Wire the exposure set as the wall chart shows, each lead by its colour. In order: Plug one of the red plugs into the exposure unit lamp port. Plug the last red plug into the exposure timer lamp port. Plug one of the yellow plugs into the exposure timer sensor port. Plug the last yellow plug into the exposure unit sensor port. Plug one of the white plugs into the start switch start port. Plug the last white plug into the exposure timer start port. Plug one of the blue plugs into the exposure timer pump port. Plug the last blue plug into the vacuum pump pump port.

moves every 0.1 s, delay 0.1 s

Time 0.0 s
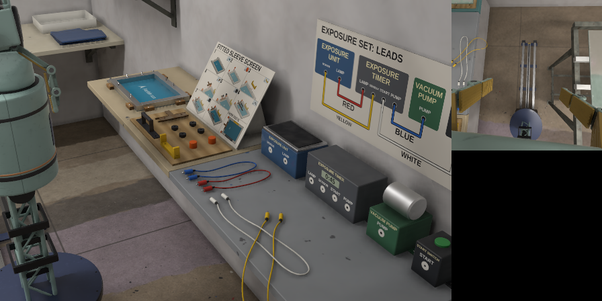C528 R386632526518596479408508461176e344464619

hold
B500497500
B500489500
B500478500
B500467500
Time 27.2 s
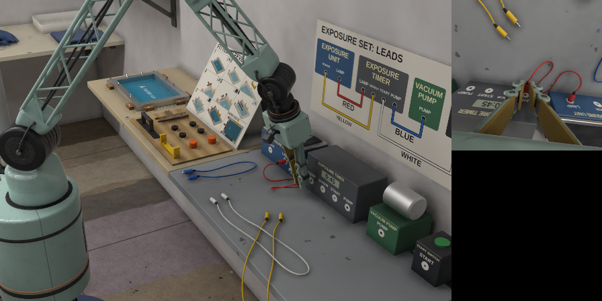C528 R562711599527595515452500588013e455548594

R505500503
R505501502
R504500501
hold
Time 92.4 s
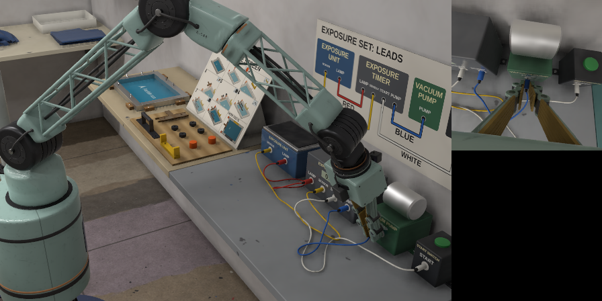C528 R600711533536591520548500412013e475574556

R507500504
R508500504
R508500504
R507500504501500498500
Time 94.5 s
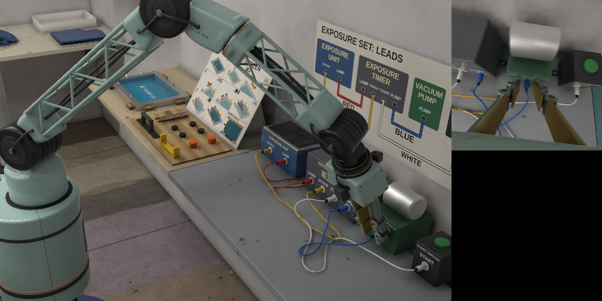C528 R601711534537591520548500412040e475574556

R488470493
R480461489
R471456484
R467459481
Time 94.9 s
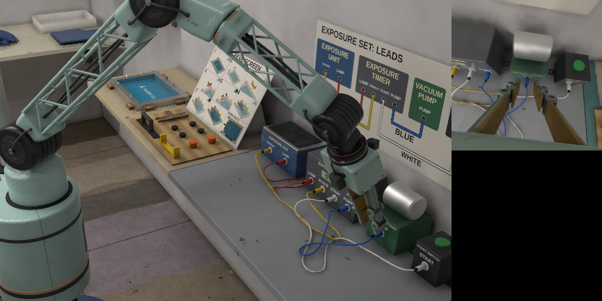C528 R596699531537591519548499412040e468567556

R466465481
R471472483
R477478487
R483484491
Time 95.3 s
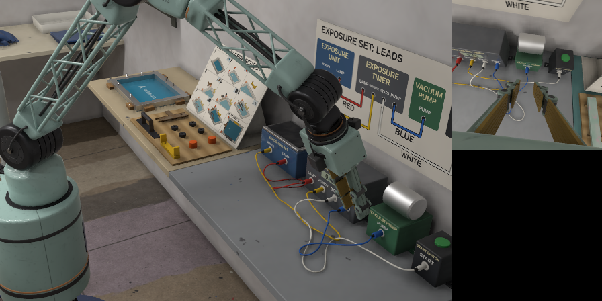C528 R582684524538590519547499412040e455556555

R489490494
R495495497
hold
R500500499
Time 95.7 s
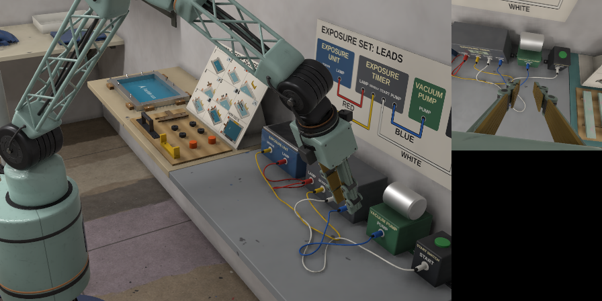C528 R577678521538591520548499412040e450553555

hold
hold
hold
hold
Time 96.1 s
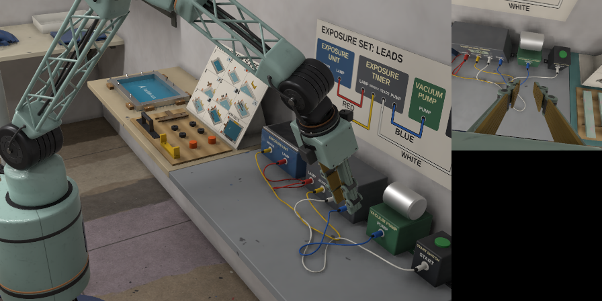C528 R577678521537591520548500412040e451553555

hold
hold
hold
hold
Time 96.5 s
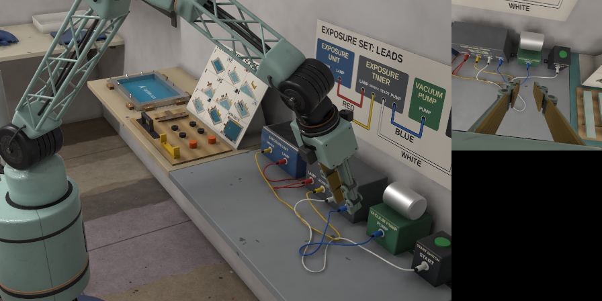C528 R577678521537591520548500412040e451553555

hold
hold
hold
hold
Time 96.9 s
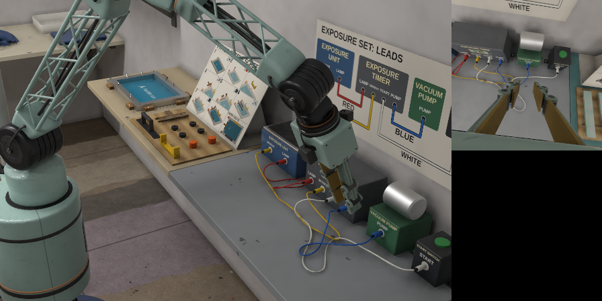C528 R577678521537591520548500412040e451553555

done
